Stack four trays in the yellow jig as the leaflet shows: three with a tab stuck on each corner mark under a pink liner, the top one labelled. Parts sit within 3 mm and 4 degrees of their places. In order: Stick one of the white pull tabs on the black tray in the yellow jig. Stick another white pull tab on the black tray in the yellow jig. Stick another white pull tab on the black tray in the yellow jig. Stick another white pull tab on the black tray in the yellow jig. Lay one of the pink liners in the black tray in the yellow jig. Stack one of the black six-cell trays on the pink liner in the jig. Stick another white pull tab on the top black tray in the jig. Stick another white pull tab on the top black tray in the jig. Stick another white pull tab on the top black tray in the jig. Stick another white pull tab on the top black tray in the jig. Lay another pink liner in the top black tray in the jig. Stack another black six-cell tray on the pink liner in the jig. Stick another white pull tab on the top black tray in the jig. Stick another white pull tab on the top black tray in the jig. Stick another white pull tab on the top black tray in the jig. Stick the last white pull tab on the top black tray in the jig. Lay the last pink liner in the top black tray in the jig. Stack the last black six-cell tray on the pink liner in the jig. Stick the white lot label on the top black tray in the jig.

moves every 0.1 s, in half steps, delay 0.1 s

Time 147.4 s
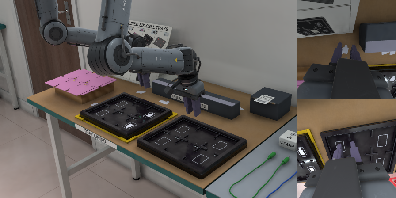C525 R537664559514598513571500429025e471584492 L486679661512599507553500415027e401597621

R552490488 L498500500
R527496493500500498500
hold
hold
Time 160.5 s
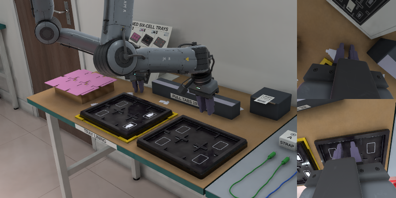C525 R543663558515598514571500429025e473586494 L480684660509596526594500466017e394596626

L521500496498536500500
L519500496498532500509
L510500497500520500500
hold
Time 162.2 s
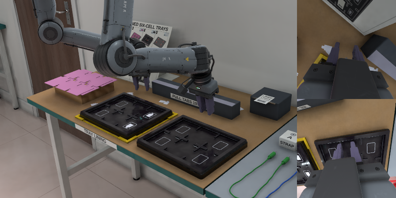C525 R543663558515598514571500429025e473586494 L483680657505598518598499479043e400596623

L497496494492464501504
L496496496492464499500
L497496494492464499504
L497498494492466501500
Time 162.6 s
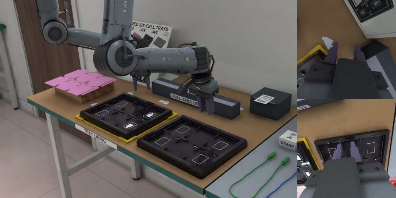C525 R543663557515598514571500429025e473586494 L482679656500599512600499507051e404596619

L497498494492466499500
L498498496492464497500
L497500494492464497500
L497500494492464497500
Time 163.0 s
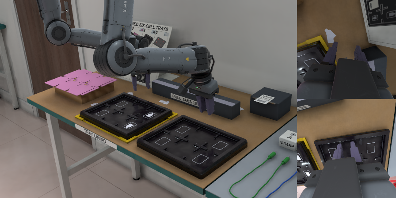C525 R543663557515598514571500429025e473586494 L481679655499600505594500533051e408596614

L496500496492464497500
L498500496492464497500
L499502494494466495500e508496479
L497502494494466495500e498498482
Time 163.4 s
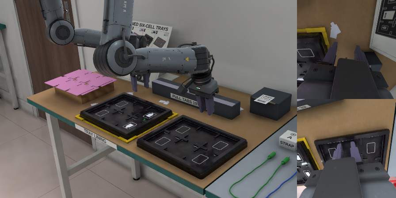C525 R543663558515598514571500429025e473586494 L481679653500600499581500558051e411595609

L495500493494466495500e494498483
L498500498496480496500
L500500500498494498500
hold
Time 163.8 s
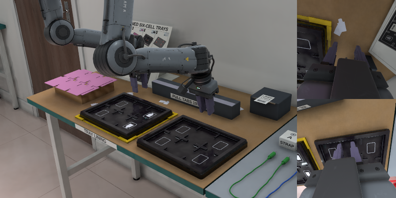C525 R543663558515598514571500429025e473586494 L480679652504600496569500572051e410595606

hold
L500500500
Le485504512
Le471508521
Le471506523
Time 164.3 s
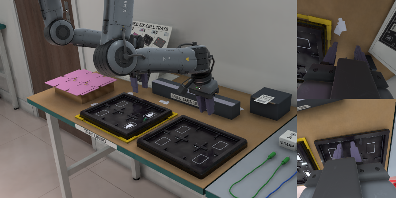C525 R544663557515598514571500429025e473586494 L480679652504600496569500572051e407595609

Le475504521
Le477504522
L502500500500500500497e481504522
L498496502500494500500e487502513
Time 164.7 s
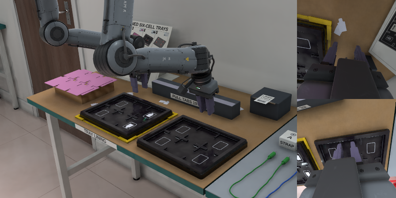C525 R543663557515598514571500429025e473586494 L480679652504600496569500572051e402596614

L496488502500486500500
L492488501500478500500
L490490501500472500500
L490492503500466500500
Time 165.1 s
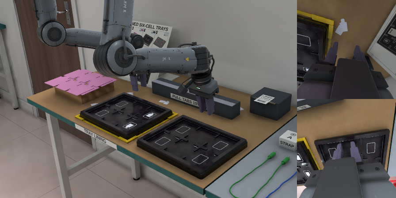C525 R543663557515598514571500429025e473586494 L479677653504600497559500581048e400596613

L489492505500464500500
L487492505500466500500
L487492505500466500500
L490494503500466500500
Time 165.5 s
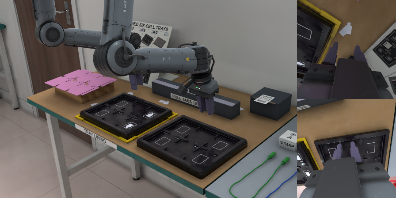C525 R543663557515598514571500429025e473586494 L476675654505600498536500593048e399596610

L490494503500466500500
L490496503500466500500
L487498505500466502500e492500497
L489502505500466502500e492500499
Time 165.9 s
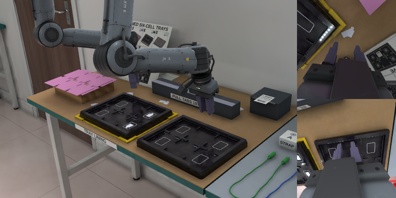C525 R543663557515598514571500429025e473586494 L474674654505600499510500600048e399596608

L489506505502466500500
L490512503500466500500
L488518503500466500500
L488520503500466500500
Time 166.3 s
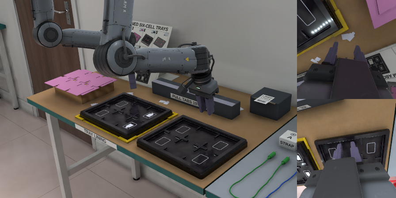C525 R543663557515598514571500429025e473586494 L471676655505600501483500599048e400595605

L490520503500466500500
L492516503500470500500
L492512503502478500500
L496508502502488500500
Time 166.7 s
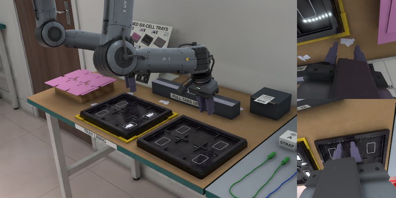C525 R543663557515598514571500429025e473586494 L469680656505600502460500592048e403594602

hold
L500500500
hold
hold
L500508500e499500506
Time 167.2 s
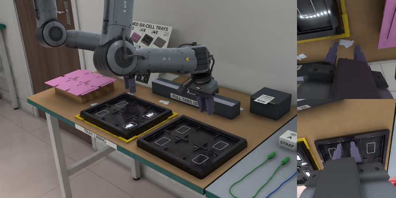C525 R543663557515598514571500429025e473586494 L469681656505600503457500590048e403594601

L500520500498498500500e501502508
L498522502e501502506
L498516500500500500500e499502506
L500508500
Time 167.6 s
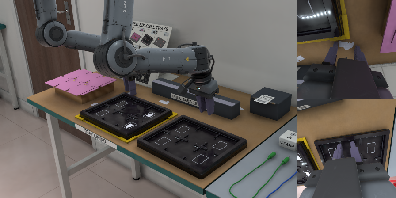C525 R543663558515598514571500429025e473586494 L468685656505600502456500590048e403595603

hold
hold
L500502500500500500497
hold
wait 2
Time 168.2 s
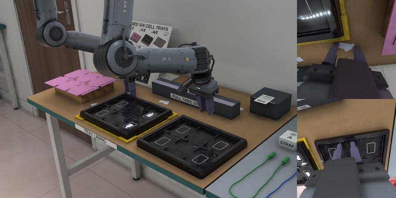C525 R543663558515598514571500429025e473586494 L468685656504600502457500590047e403595603

hold
L500502500500500500497
hold
L500502500
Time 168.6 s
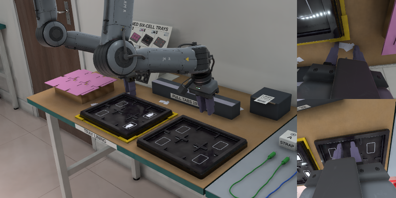C525 R544663557515598514571500429025e473586494 L469685656504600502457500590043e403595603

hold
hold
L498504500
L498506500
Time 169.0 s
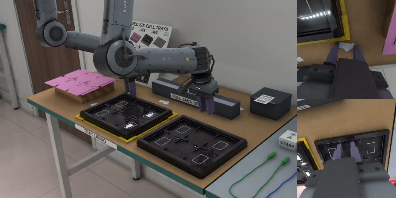C525 R543663558515598514571500429025e473586494 L469685656504600502457500590043e403595603

L498510500
L498510500500500500493
hold
L494512499
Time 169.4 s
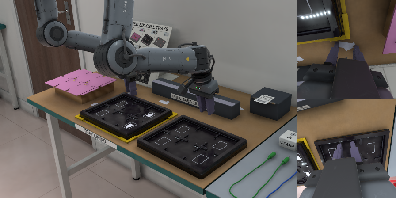C525 R544663558515598514571500429025e473586494 L469685656504600502457500590042e404595603

hold
hold
hold
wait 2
L494510497498500502500
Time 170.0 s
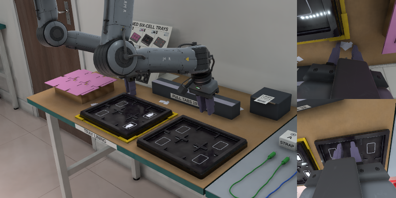C525 R544663558515598514571500429025e473586494 L469685657504600502457500590035e404595603

L494510497497502506500
L492510499498514504500
L492510503498526502500
L491510505500532500500
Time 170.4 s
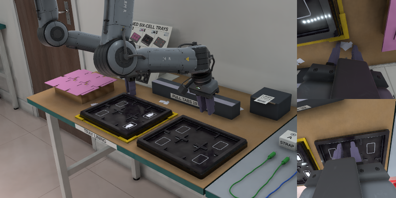C525 R544663557515598514571500429025e473586494 L469685656502600500466501594035e403595606

L491510511500534500500
L494510515500534500500
L494510519502536498500
L496510522500536498500
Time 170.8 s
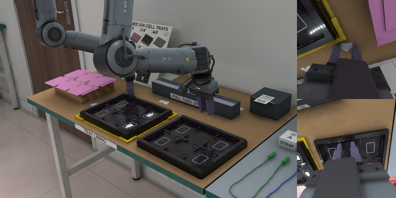C525 R544663557515598514571500429025e473586494 L468685657501600500489500599036e401596609

L496510520500536498500
L496510516502536498500
L500510520502536498500e492502521
L500510516500534498500e492502519
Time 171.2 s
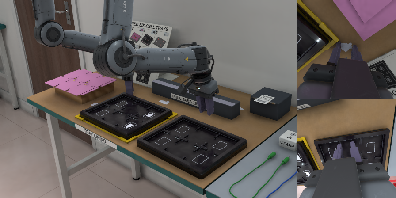C525 R543663557515598514571500429025e473586494 L468685659501600500515500599035e398596612

L502508514498534498500
L503508512500534498500
L505508511500532498505
L509508511500522498500
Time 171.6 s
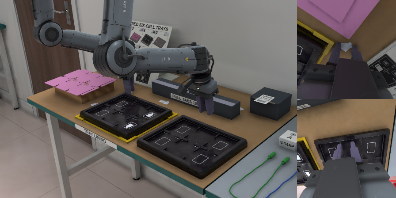C525 R543663557515598514571500429025e473586494 L467685661500600499538501593034e397596615

L511504511
L511496511
L509488509500504498495
L498486504500516502500
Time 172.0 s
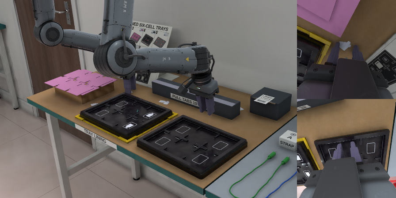C525 R544663558515598514571500429025e473586494 L469684662501600500542500591039e397597616

L491488507502530504493
L493490511503536506500
L492490513505536507500
L495492511505536507493
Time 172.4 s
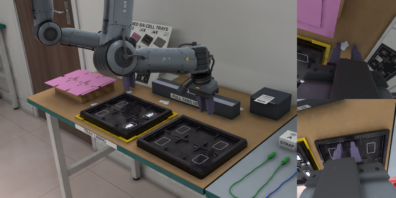C525 R544663558515598514571500429025e473586494 L467681664497600502563500578032e394596621

L493494511505534507500
L493496511505534507493
L493496511506536505500
L493496511506536505495
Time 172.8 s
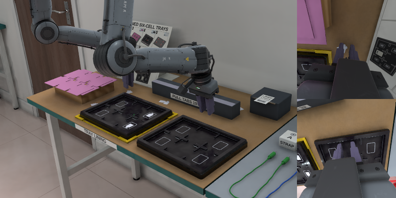C525 R543663558515598514571500429025e473586494 L465680667494599508582500558019e391596627

L493498511506532505500
L497498508504520502500
L500500502
hold
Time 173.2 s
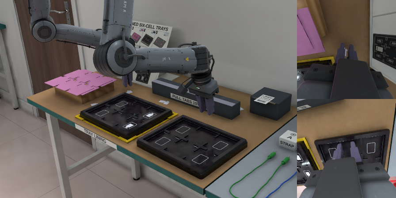C525 R543663558515598514571500429025e473586494 L464680669493599512590501544014e388595631

L500500498500500500500
L498500500
L498502500500498500500
L494510495500488500500
L491518491500478500500
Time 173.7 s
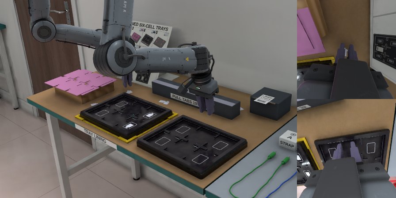C525 R543663558515598514571500429025e473586494 L464681668493599512588500547014e389595631

L493520493500484500500
L496518500
L500514502
L500510500
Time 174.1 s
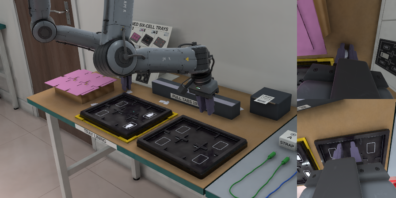C525 R543663558515598514571500429025e473586494 L463685668492599512584501554014e390595630

L500506498
L500504498500500498497
hold
L500504498500500500500
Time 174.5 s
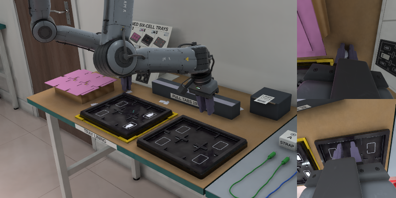C525 R543663558515598514571500429025e473586494 L463685667493599512584500554012e389595630

hold
hold
L500504500500500500497
hold
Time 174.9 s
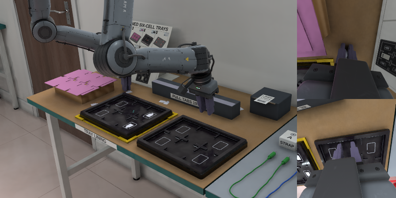C525 R543663558515598514571500429025e473586494 L463685668493599512584500554009e389595630

hold
L498504498
hold
hold
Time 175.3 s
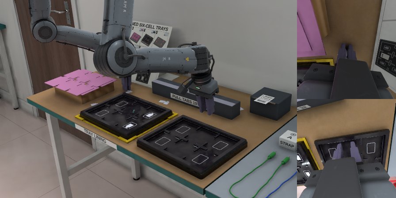C525 R543663558515598514571500429025e473586494 L463685668493599512584500554009e389595630

L500504498511500507500
L500504496523500515500
L500504498526500519500
L498504498524500517500
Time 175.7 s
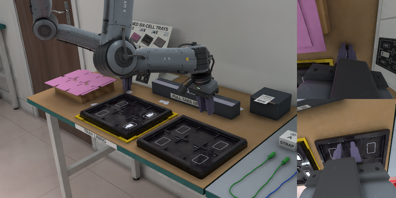C525 R543663558515598514571500429025e473586494 L463684667484596525584500554009e391594639

L496506500517500510500
L496504500
L496496500
L496480500
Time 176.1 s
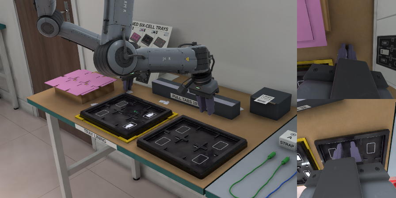C525 R544663557515598514571500429025e473586494 L463684667480593532584500554009e393593643

L500450496500504500500
L503428492500508500500
L499424488498512500500
L500430486498516500500
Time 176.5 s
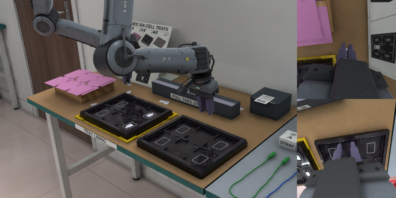C525 R543663558515598514571500429025e473586494 L463670666482593532587500549009e387591647

L500454480498520500500
L503480476498526500500
L501498470498530500500
L502506466498534500500
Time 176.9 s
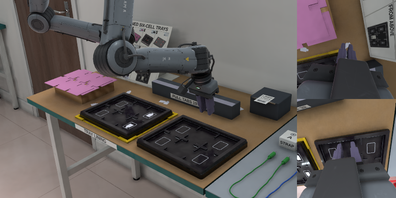C525 R543663557515598514571500429025e473586494 L463664660489593534595500532009e383589650

L502510466498536500500
L504510466498536500500
L504512466496536500500
L504512466496536500500
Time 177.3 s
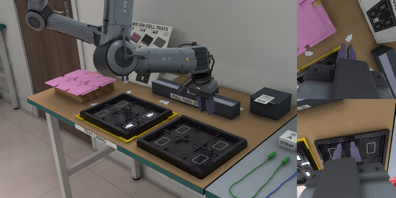C525 R543663558515598514571500429025e473586494 L464666653499594534600500504009e380588653

L502512466496536502500e496490520
L502512466498536502500e500490522
L502512466498536500500e500492518
L502512464496536500500e500494514
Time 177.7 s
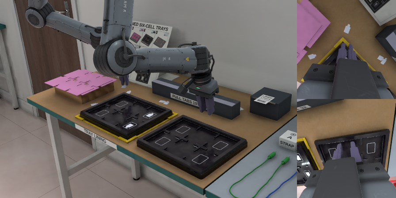C525 R543663558515598514571500429025e473586494 L464669645507595531597500477009e380586657

L504512466496536502500e504494515
L504512466496534502500
L502512466496534502500
L502514466498536502500
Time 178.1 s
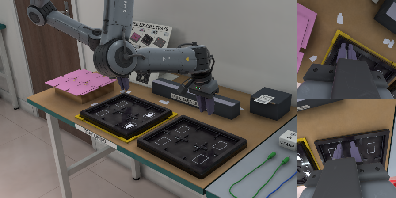C525 R543663557515598514571500429025e473586494 L465671637514596526587500451009e382585660

L504514468498536500500
L504516468498532500500
L501518474498524502500
L500516482498518502500
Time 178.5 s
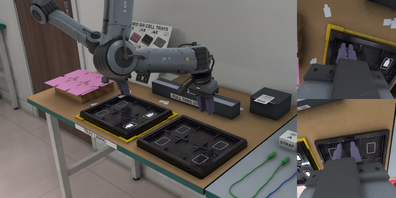C525 R543663558515598514571500429025e473586494 L465675631519596521573500432009e385584663

L501510492
hold
hold
hold
L500510498
